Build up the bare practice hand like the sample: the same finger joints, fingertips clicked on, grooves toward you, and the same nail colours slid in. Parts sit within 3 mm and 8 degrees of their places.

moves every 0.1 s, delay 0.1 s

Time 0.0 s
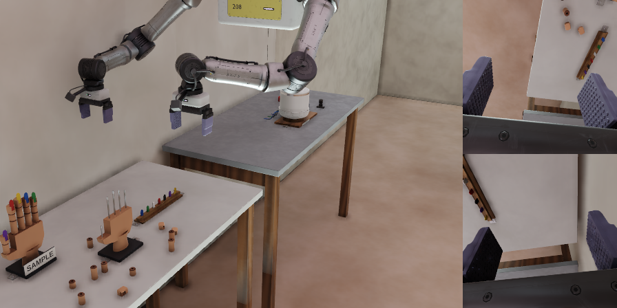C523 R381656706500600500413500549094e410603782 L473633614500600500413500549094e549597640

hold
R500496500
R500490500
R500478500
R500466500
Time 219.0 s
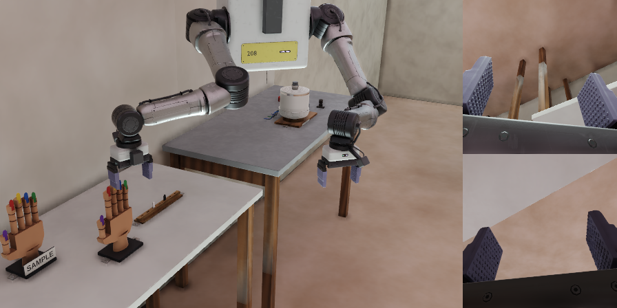C523 R432664589500600500571500570094e501606631 L580671606500600500404500474094e616634679

R505504486499495500500
R502504493
R501502498
R500500500500500500500
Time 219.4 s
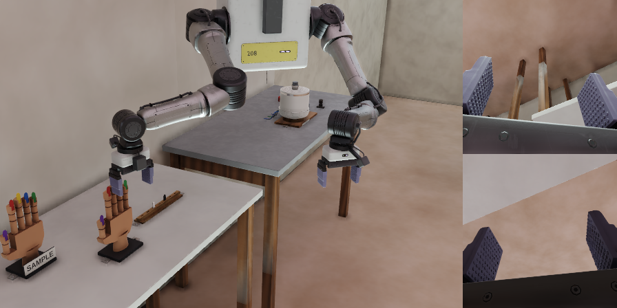C523 R433665586500600500568500573094e500606631 L580671606500600500404500474094e616634679

hold
hold
hold
hold
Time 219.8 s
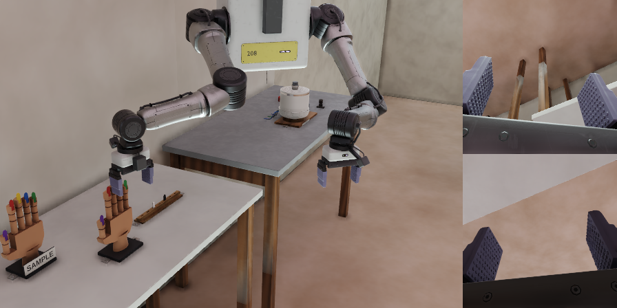C523 R433665586500600500568500574094e500606631 L580671606500600500404500474094e616634679

hold
hold
hold
hold
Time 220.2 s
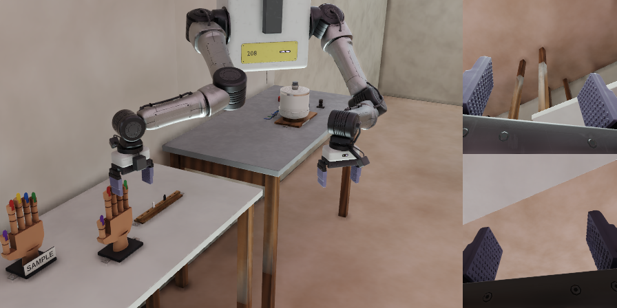C523 R433665586500600500568500573094e500606631 L580671606500600500404500474094e616634679

done
